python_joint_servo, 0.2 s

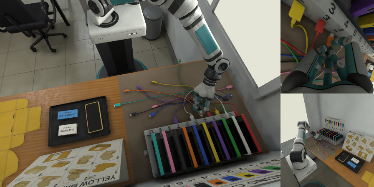R joints -47 57 74 130 -52 14, 635 399 848, 54 -31 -78, -42 -91 8, 1, tips 0 -10 150, 30 -9 143, 7 1 149, -2 9 151, -5 -1 150. Torso joints 654. Base. Camera 803 66 1599, -38 6 -92, 20 98 -2
arm.servo_j([-0.824, 0.989, 1.297, 2.264, -0.906, 0.240])
arm.gripper.move(0.001)
arm.move_thumb(0.000, -0.010, 0.150)
arm.move_index(0.030, -0.009, 0.143)
arm.move_middle(0.007, 0.001, 0.149)
arm.move_ring(-0.002, 0.009, 0.151)
arm.move_little(-0.005, -0.001, 0.150)
torso.move(0.654)
base.move(0.000, 0.000, 0.000)

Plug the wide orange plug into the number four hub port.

arm.servo_j([-0.829, 1.013, 1.270, 2.235, -0.936, 0.293])
arm.gripper.move(0.007)
arm.move_thumb(0.000, 0.007, 0.141)
arm.move_index(0.030, -0.010, 0.143)
arm.move_middle(-0.008, -0.011, 0.140)
arm.move_ring(0.008, -0.010, 0.140)
arm.move_little(0.012, 0.004, 0.140)
